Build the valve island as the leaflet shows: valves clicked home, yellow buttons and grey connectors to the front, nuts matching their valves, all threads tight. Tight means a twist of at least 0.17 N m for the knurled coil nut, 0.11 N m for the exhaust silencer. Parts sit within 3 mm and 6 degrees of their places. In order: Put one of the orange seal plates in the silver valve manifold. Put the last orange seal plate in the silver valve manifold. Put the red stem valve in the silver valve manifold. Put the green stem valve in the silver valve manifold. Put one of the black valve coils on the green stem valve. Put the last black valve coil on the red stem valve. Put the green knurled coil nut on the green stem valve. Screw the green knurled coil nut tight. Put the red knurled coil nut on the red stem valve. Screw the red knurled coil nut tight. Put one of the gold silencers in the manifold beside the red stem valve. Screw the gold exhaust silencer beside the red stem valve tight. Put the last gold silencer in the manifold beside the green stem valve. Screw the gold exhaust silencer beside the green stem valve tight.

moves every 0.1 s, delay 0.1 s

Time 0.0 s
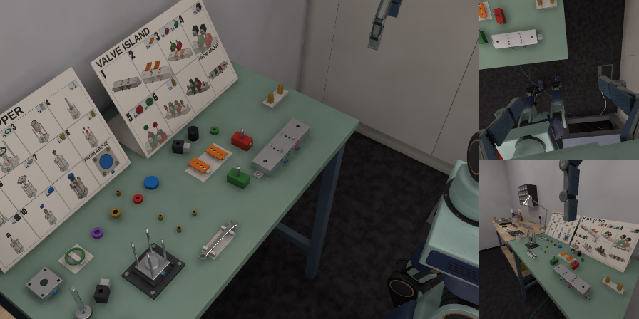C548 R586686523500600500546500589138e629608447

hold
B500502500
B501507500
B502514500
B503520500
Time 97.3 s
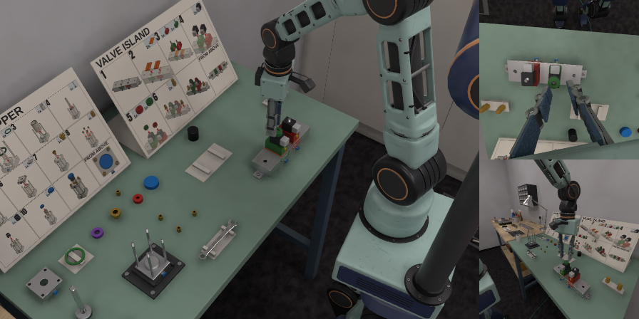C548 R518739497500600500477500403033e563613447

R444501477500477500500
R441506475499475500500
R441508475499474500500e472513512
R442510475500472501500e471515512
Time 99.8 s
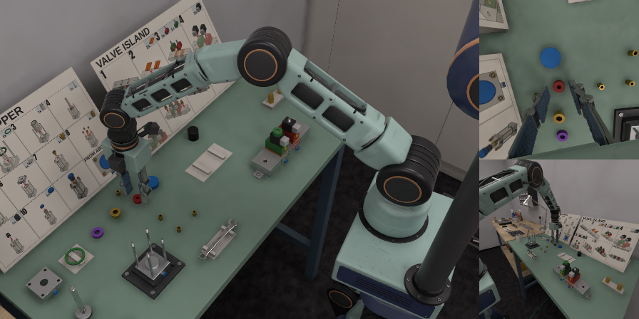C548 R436764462500600500588500453041e512652455

R501506500
R500502500
hold
R500500500500500500478
hold
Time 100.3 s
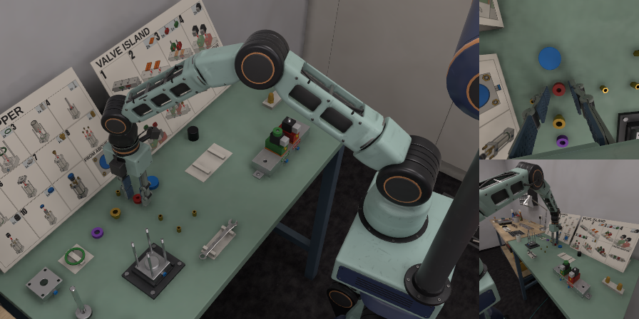C548 R436768462500600500588500453041e511654455

hold
hold
hold
hold
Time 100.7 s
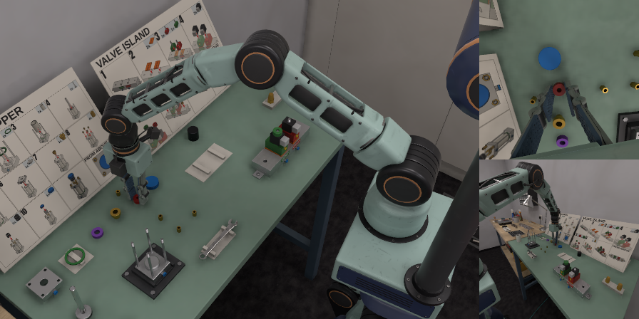C548 R436768462500600500588499453023e511654455

R500500500500500500493
hold
hold
R500500500500500500504
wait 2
R500493500
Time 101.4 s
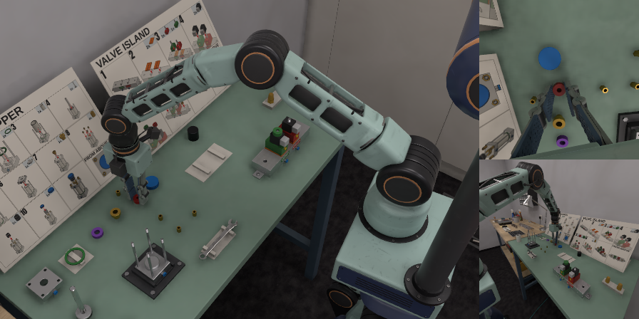C548 R436768462501600500588499453023e511654455

R502485501500497500500
R513477507500484500500
R527474514500470500500
R540474521500457500500
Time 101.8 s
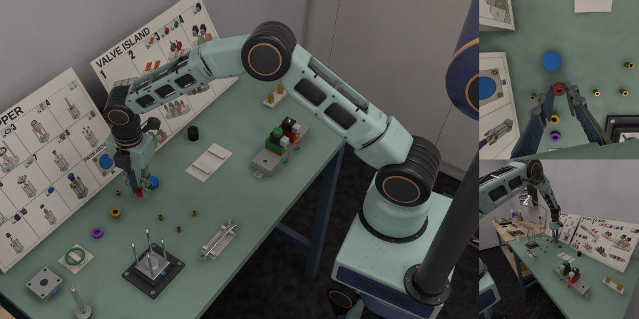C548 R439760464500600500595500469023e514649456

R548477524500449499500e543471526
R550481525500445499500e545476528
R549483524500444498500e544480524
R547486523500444498500
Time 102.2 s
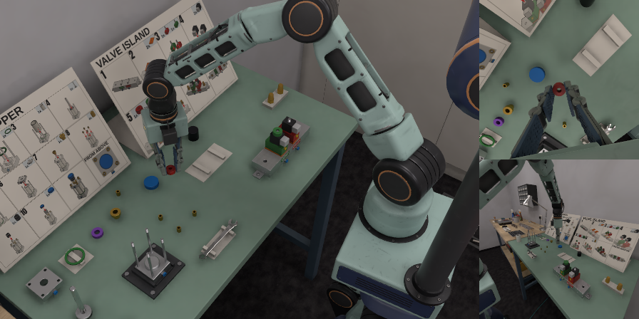C548 R460751474499600501590501543023e533636466

R546487523500444498500
R545488523499445499500
R545488523499445499500e544492517
R546489523500444499500e545494516
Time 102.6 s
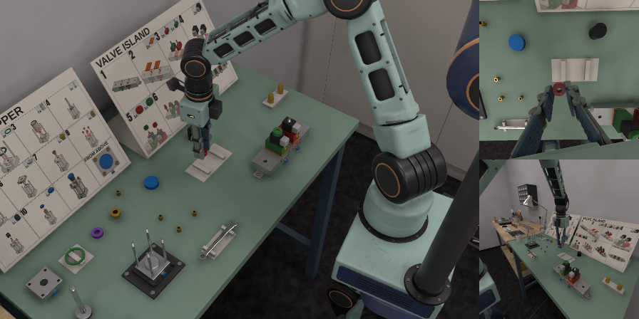C548 R482744486499600500517500599023e557628475

R545490523500444499500e544496513
R545490523500444499500e545498511
R546491523500445499500e546501510
R548492524500444499500e549504509
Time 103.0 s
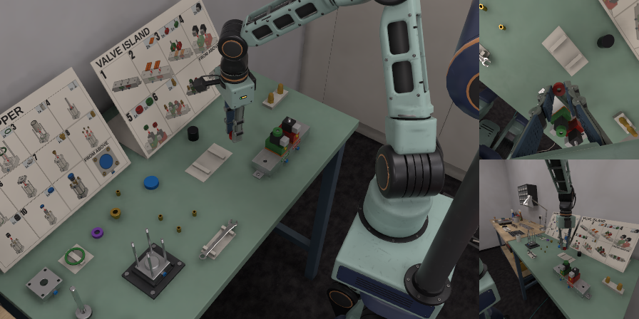C548 R499740495499600500446500584023e572626479

R549493524500444499500e550507508
R551494525500445499500e553511508
R551496525500449499500
R543501522500459499500
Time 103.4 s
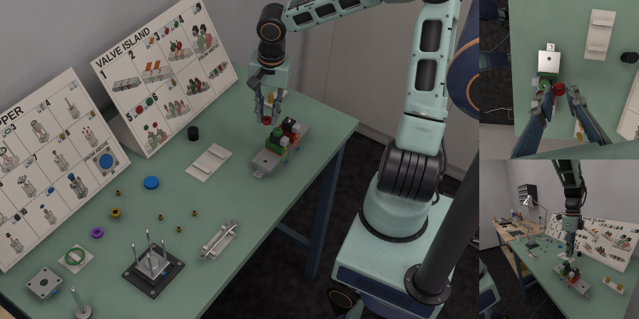C548 R521737505500600500401500517023e595629482

R532505516500470499500
R518507509500482499500
R507508504500491499500
R502506502
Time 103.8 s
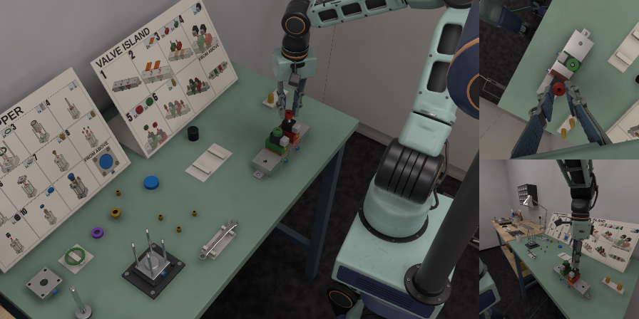C548 R533740511500600499403500477023e609635485

R501503501501499500500
hold
hold
hold
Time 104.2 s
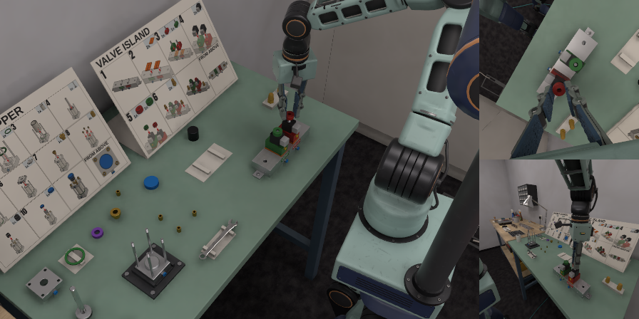C548 R534740512500600500403500476023e609635484

R500504501
R501508501
R501509501
R500507500
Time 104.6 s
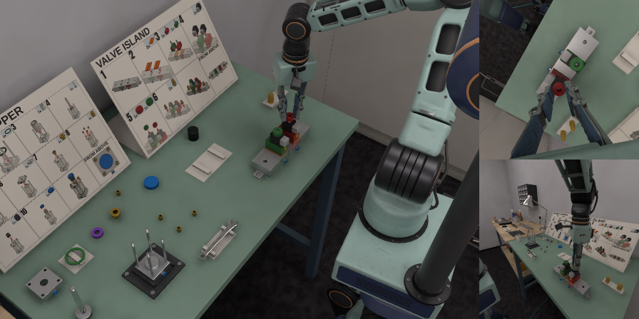C548 R534743512501600500403500476023e609636485

R500504500
hold
hold
R500503500500515500500
R500503500500532500500e492491494
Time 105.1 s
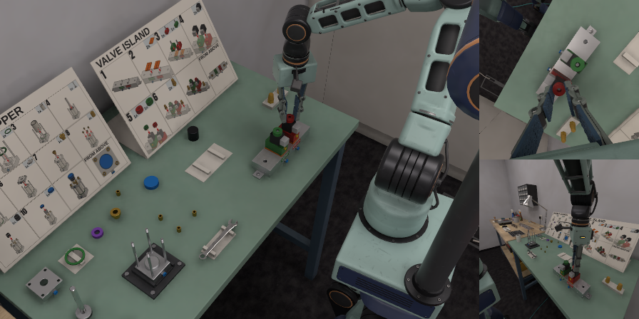C548 R534743512500600500403500476023e609636486

R500503500499544500500
R500503500499553501500
R500503500500556500500
R499502500500557500500e480483485
